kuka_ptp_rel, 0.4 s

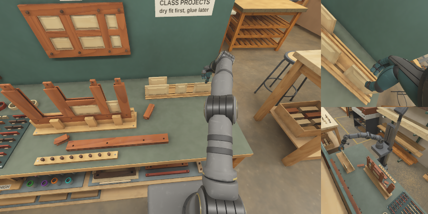R joints 10 57 -24 43 40 50 -35, 682 -167 965, 0 0 -100, 100 0 0, 28, tips 13 19 104, 20 60 105, 5 60 105. Torso joints 523. Base. Head -5 48. Camera 19 152 1493, 67 -6 -74, -9 -100 0

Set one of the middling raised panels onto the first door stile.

PTP_REL {A1 0.13, A2 0.46, A3 0.27, A4 0.30, A5 0.20, A6 -0.71, A7 -0.44}
GRIP(28.1)
